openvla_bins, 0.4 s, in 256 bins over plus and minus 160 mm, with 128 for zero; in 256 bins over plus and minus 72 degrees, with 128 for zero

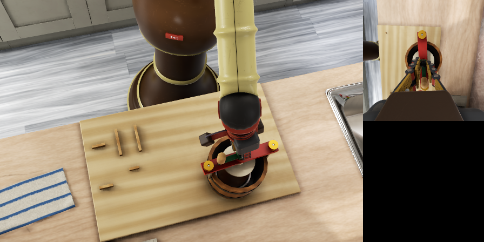R 156 73 1058, 16 35 92, 32 87 -38, 17. Base. Camera 2141, 4 -41 -91

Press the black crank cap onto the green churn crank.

127 130 133 128 128 128 0 128 128 128
